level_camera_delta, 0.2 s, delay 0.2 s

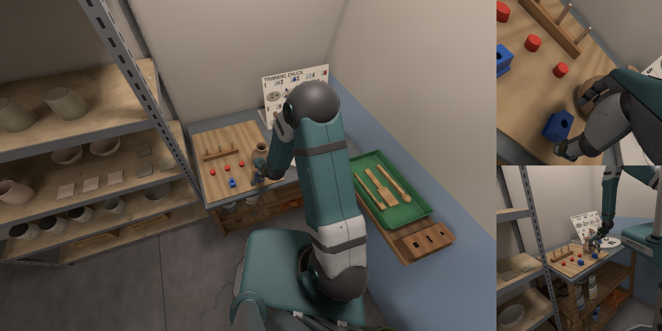R 55 797 449, 4 100 1, -32 0 95, 43, tips 16 7 125, 15 86 125, 7 44 74. Camera 869, 0 85 53, 100 0 0

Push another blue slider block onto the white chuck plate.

R500528500502489493494t500504500i500493500m500500500
